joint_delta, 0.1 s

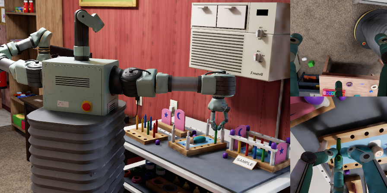R joints 118 87 -124 100 -121 101 69, 365 -552 123, 0 0 -100, -5 100 0, 6, tips 0 -11 146, 10 6 146, -10 6 146. L joints 98 71 -71 118 -133 146 -99, 369 372 288, 0 0 -100, 0 -100 0, 142, tips 0 82 147, 71 -41 147, -71 -41 147. Torso joints 315. Base. Camera -1393 -652 669, 94 25 -23, 26 -97 2

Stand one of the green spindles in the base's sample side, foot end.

R497501499500501494502496t500515492i480490487m518488487 B500500500
